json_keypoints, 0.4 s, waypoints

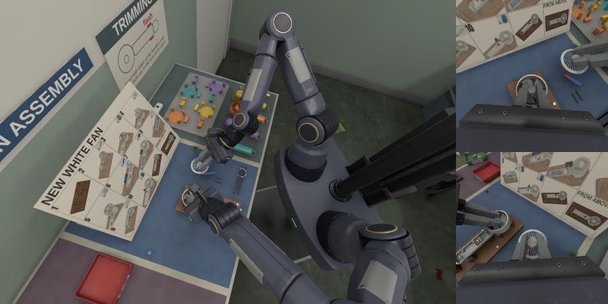R 464 -218 81, 69 15 -71, 21 -98 0, 20. L 516 -107 61, 30 -57 -77, -89 -46 0, 16. Base. Camera 537 106 773, -23 -44 -87, -96 27 12
{"right": {"points": [381.2, -236.2, 166.0, 459.8, -198.4, 81.2, 468.3, -237.6, 81.1]}, "left": {"points": [480.7, -38.6, 153.2, 500.2, -115.4, 61.3, 532.2, -98.9, 61.4]}, "base": [0.0, 0.0, 0.000]}

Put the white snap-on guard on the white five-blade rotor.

{"right": {"points": [381.1, -236.0, 165.8, 462.0, -208.2, 81.0, 466.2, -227.8, 81.0]}, "left": {"points": [481.3, -37.5, 146.9, 495.8, -117.2, 55.5, 536.7, -96.2, 55.3]}, "base": [0.0, -0.1, 0.000]}
